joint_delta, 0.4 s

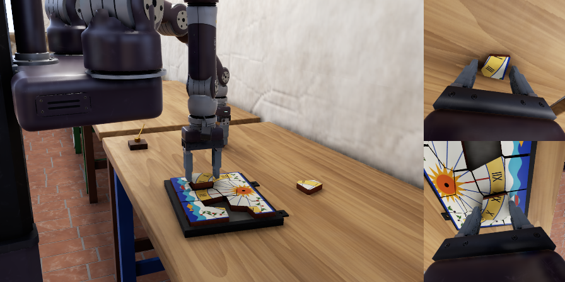R joints -39 44 41 94 -9 1 -31, 306 9 58, 0 0 -100, -98 20 0, 61. L joints 19 80 16 43 0 41 -14, 548 359 26, 0 0 -100, -9 100 0, 70. Torso joints 883. Base. Camera -136 -828 431, 47 84 -29, 87 -49 1

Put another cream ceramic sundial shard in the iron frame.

R484495544427414573601487 B500500500
